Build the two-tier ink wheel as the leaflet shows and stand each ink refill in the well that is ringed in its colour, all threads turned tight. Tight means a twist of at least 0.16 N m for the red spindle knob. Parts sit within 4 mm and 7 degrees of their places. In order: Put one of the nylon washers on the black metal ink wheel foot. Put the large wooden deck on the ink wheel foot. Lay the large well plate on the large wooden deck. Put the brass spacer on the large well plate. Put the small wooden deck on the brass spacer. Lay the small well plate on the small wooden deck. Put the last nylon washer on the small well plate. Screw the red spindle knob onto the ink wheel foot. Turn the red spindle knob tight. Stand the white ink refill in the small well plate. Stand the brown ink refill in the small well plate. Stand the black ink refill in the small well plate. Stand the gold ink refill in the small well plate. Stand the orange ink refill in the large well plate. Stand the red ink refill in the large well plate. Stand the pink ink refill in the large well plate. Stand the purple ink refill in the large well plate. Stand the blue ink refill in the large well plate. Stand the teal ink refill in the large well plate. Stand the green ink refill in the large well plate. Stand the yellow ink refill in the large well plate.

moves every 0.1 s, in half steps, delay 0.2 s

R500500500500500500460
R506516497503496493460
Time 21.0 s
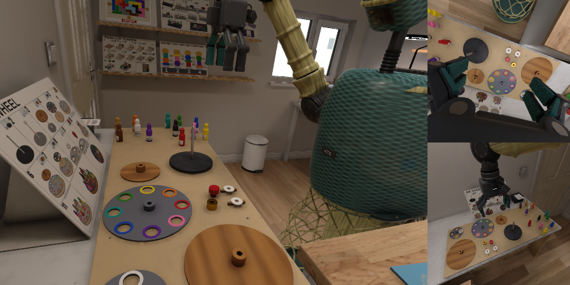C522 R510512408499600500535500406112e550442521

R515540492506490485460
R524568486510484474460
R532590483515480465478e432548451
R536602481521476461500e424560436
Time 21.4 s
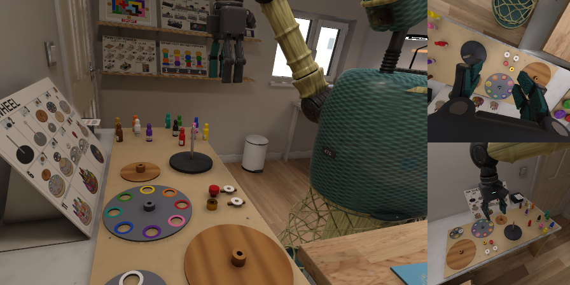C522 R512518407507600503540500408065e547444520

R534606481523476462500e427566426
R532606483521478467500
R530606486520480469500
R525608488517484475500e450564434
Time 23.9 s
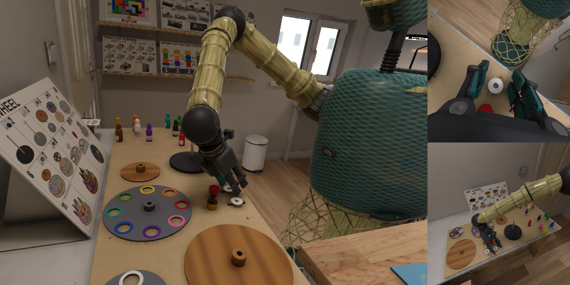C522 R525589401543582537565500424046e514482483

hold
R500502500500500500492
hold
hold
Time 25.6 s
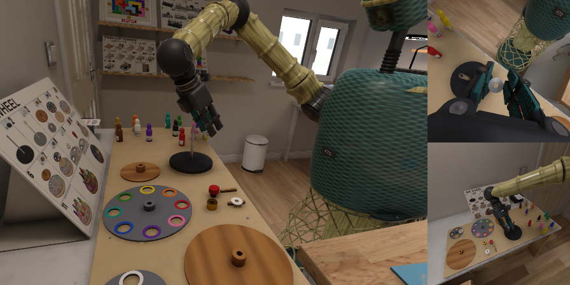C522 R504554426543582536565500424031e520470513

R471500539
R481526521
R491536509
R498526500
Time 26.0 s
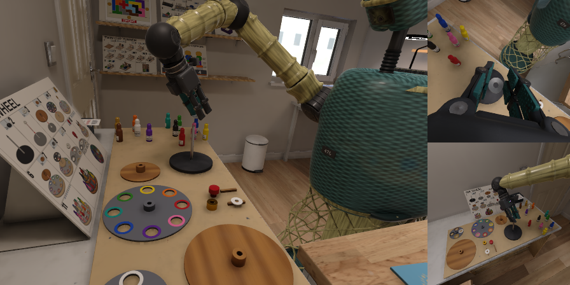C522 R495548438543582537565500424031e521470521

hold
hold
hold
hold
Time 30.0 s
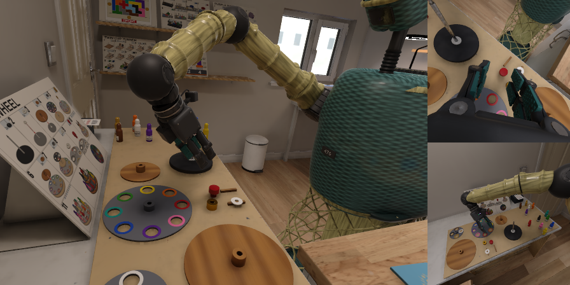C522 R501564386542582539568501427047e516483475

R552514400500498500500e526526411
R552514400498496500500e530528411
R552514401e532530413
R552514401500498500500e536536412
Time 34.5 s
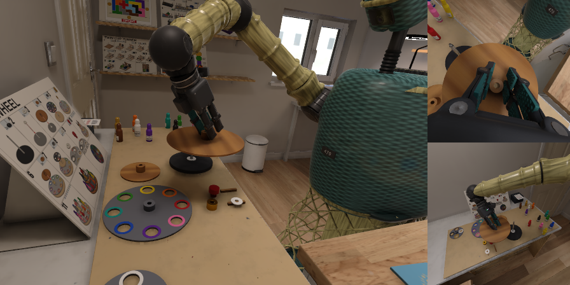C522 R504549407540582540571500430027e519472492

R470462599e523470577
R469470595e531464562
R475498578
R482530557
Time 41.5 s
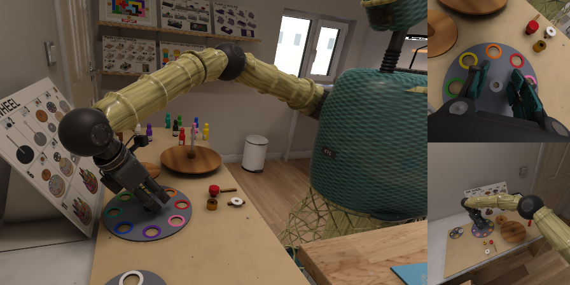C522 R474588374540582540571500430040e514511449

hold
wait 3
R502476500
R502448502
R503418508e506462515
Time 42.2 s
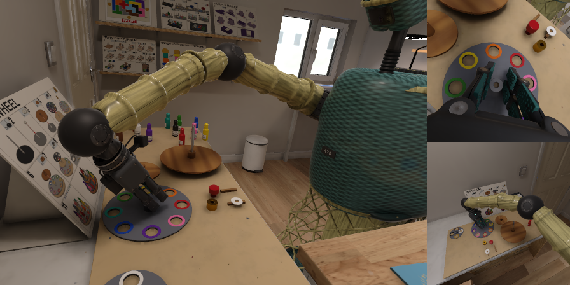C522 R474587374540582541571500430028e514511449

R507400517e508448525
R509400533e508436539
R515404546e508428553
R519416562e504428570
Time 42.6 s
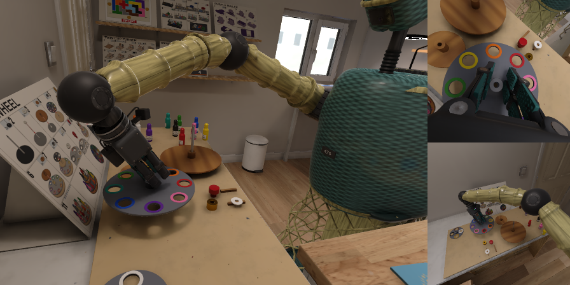C522 R475570376539583540571500430028e516503452

R523428575e504428584
R527444587e504432594
R530458593e506438598
R530466597e507444602
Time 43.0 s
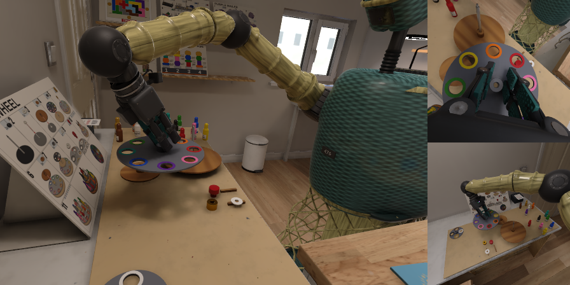C522 R479553390539583540572500430028e517487467

R531472601e509452604
R531474601e511458604
R531476601e515462601
R530476599e519466600
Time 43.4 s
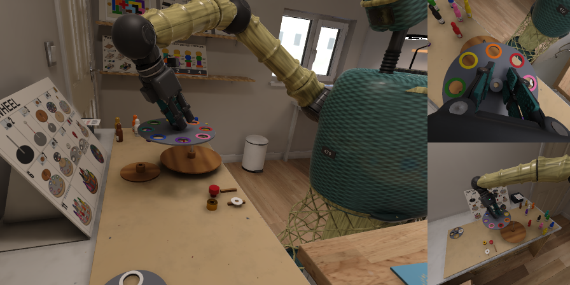C522 R485547411539583540572500430028e518474489

R530482597e520472596
R526500581e514486581
R519522562
R509536535
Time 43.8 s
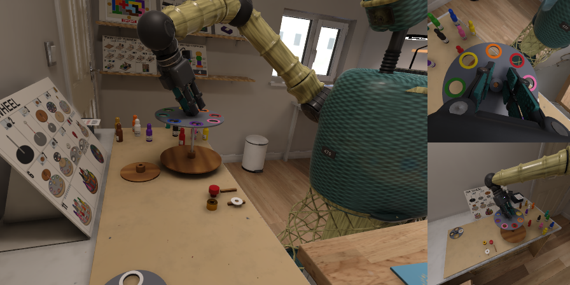C522 R492543432539583540571500430028e522467511

R504540514
R502526502
hold
hold
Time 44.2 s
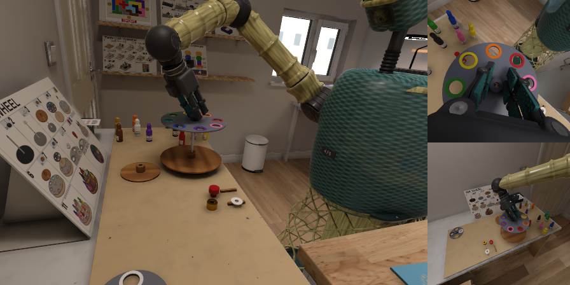C522 R493550439539582541571500430028e522467519

hold
hold
R500508500
R500516502
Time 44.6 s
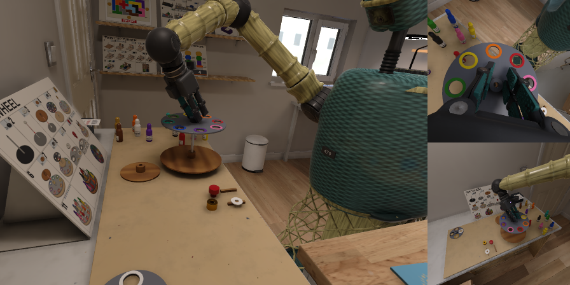C522 R494550439539583540571500430028e522468519

R500522502
R502524500e490512501
R502524498
R500526500
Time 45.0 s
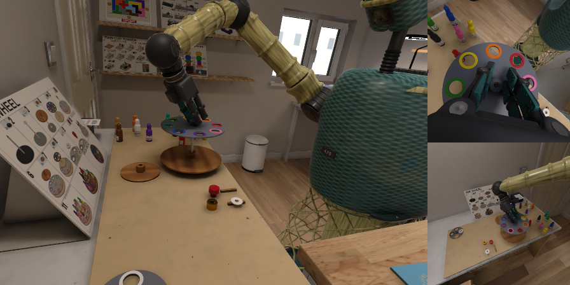C522 R494554439539582540571500430028e521469519

R500532500
R500542500
R500558500e481524495
R500570500500502500500e477532493
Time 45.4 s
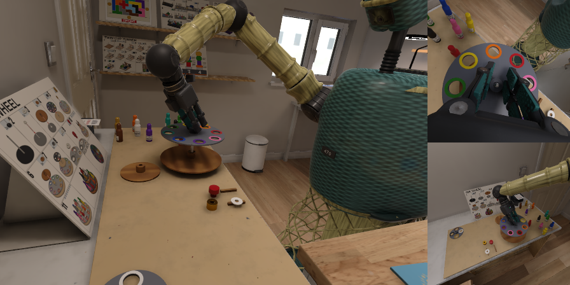C522 R494561439539582541571500430028e519471518

R502564500e481528493
R502546500e487520494
R502520500
R500504500
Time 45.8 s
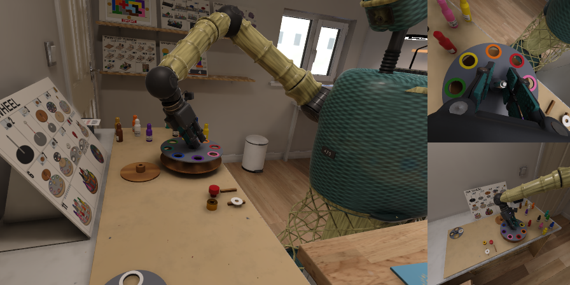C522 R494575439540582540571500429028e515477517

R500502500
hold
R500502500500500500514
hold
hold
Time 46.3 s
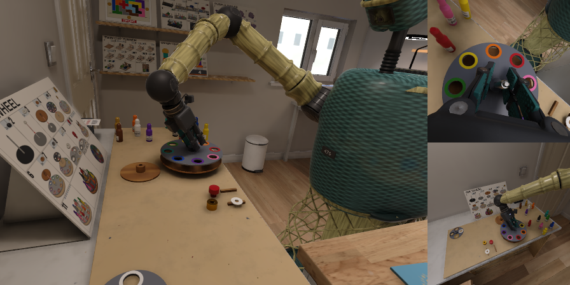C522 R494576439540582540571500429028e514478516

hold
R500496498
R492480489
R481460481
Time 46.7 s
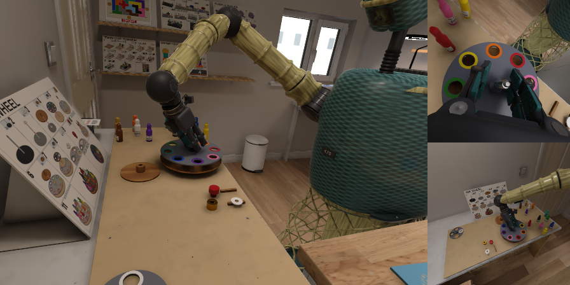C522 R494576439540582540571500429042e514478516

R471438468
R464424459e507488465
R467422450500496500500e506490455
R474432445502490500503e506492445
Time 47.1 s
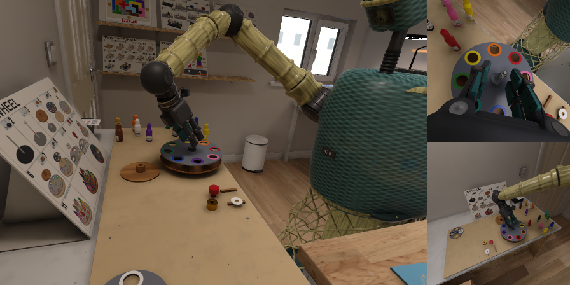C522 R490568435540582540571500429042e516476513

R493456436502484500500e505496435
R512482428500478500500e504500433
R533508422500472500500e506504428
R547528422500466502500e506506426
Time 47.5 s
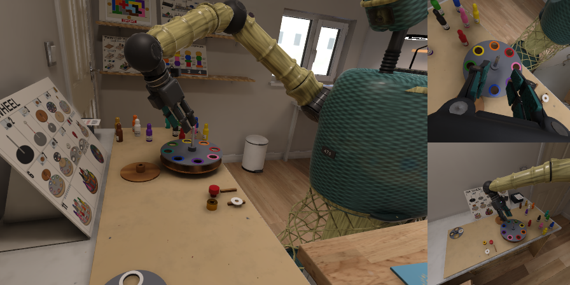C522 R485554424537582543575500434045e517474502

R553538422500464502500e508510426
R553538422500466500500e508512426
R553538422500464500500e509514424
R554536424500464500500e513514425
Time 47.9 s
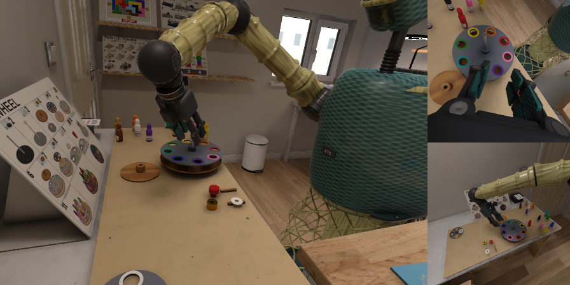C522 R493559407526582551589501454045e518476486

R554538424500466500500e515516425
R548538428498468500500e516518429
R538548444498476500500e508522442
R527558464500484500500e500528458
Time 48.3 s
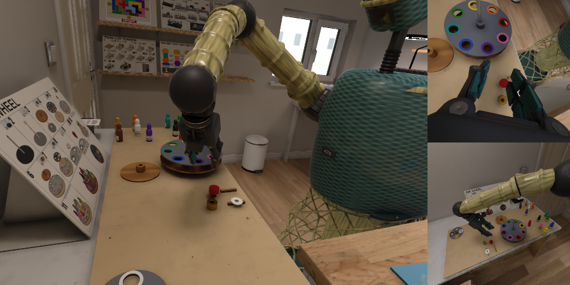C522 R505567390512582556598501478045e521479469

R513556480500490498500
R505544493
R502524500498500500500
hold
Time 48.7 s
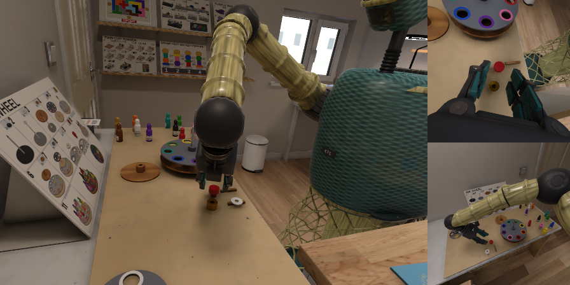C522 R511578381504582557600500492045e522484459

hold
R500500500
hold
hold
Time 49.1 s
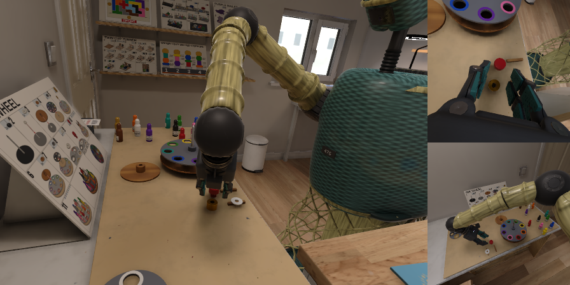C522 R511581381504582557600500492045e521485458

hold
R498514500
R498530500
R498538500
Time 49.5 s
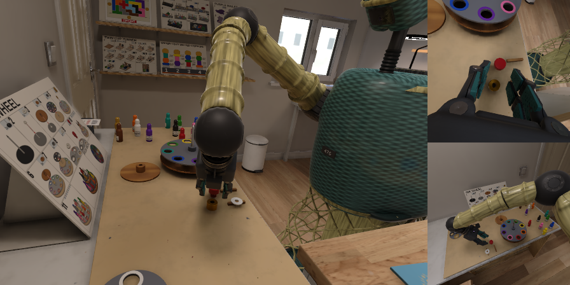C522 R511581381504582557600500492045e521486458

R500532498e491522493
R500518500
hold
hold
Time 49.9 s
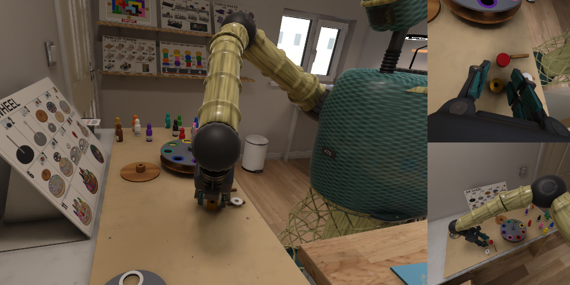C522 R511589381504582557600500492045e520489457

R502498500500500500475
hold
hold
hold
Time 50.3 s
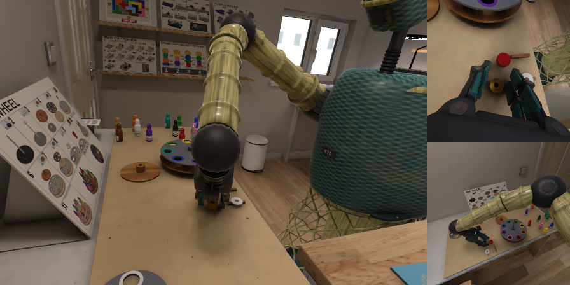C522 R511589381504582557600500492033e520490457

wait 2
R500476502500500500490
R497452508
R492432529e506460540
R485426553e501456561
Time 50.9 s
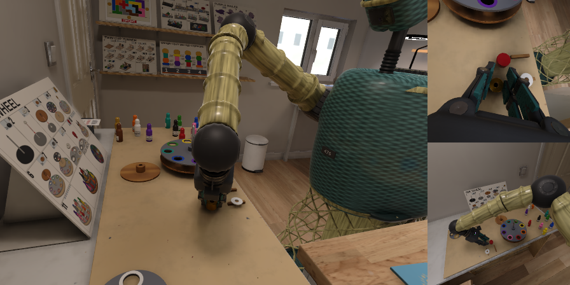C522 R511587381504582557600500492027e520489457

R478428572e499454577
R476438582e498458581
R474444585e500462583
R472444585e517446574
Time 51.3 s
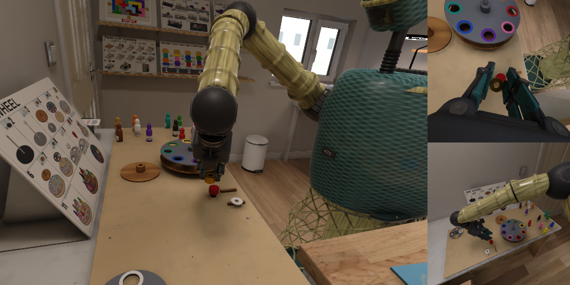C522 R508572391504583556600500492027e521479470

R474444587e532438566
R476444586
R474444587
R472444587e528456571
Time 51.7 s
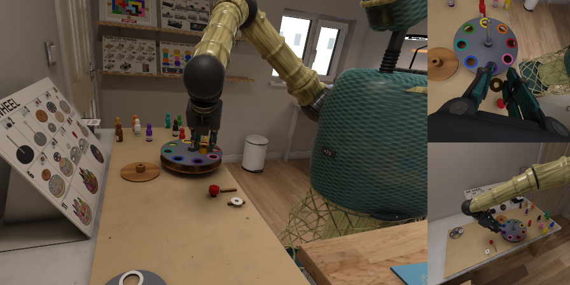C522 R502561410504582556600500492027e524468486

R472446585e539450561
R477450578e533462560
R481476565e514484553
R483506551e499500538
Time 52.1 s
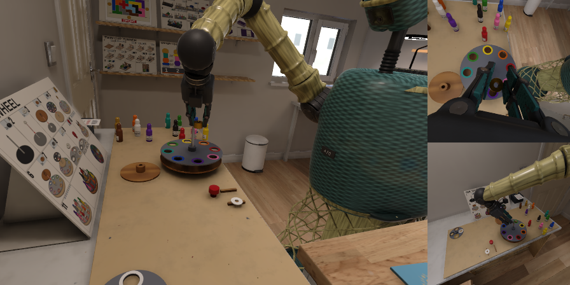C522 R496549428504583556600500492027e530458502

R490528528e492508517
R497534508e488512502
R500522500
hold
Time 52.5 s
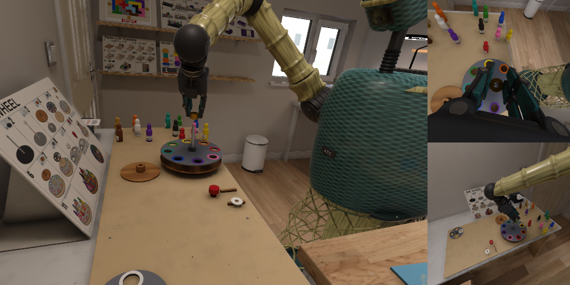C522 R492549440504582557600500492027e531457511

hold
hold
hold
hold
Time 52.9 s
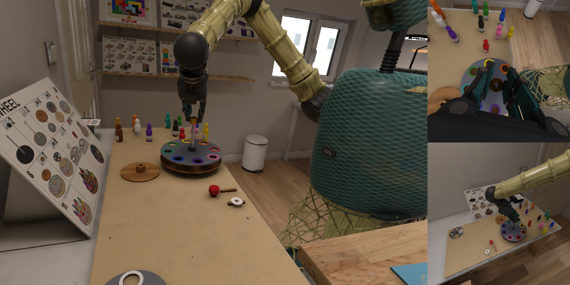C522 R492551440504582557600500492027e530458511

hold
R502510498
R500520498
R500526498
R500526500
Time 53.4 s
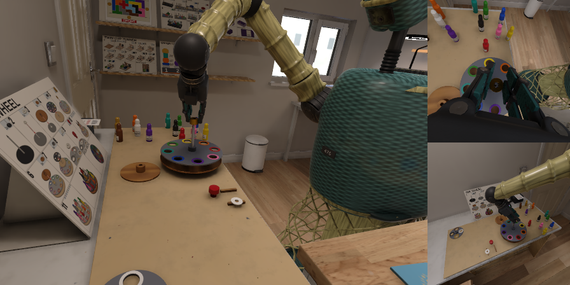C522 R492553439504582557600500492027e530458511

R502526500
R502528500
R500542500e483520494
R500556500e477526491
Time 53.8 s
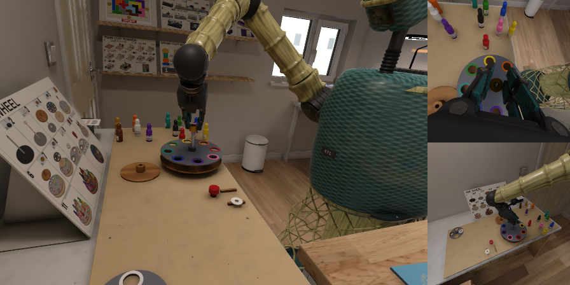C522 R492559439504582557600500492027e528460509

R500560500e478526489
R500548498e484520490
R502526500
R502506500
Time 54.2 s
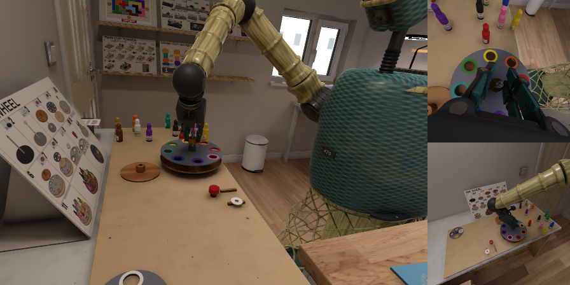C522 R492570439504582557600500492027e524464507

hold
hold
R500502500500500500515
hold
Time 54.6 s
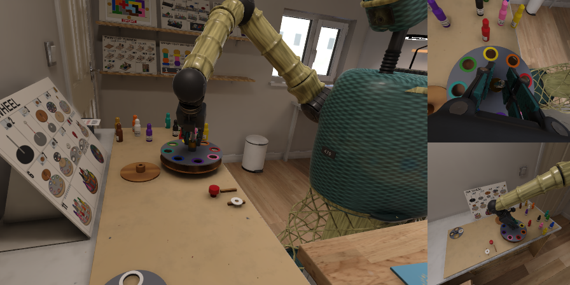C522 R492572439504582557600501492027e523466506

hold
hold
R502494498
R500478486
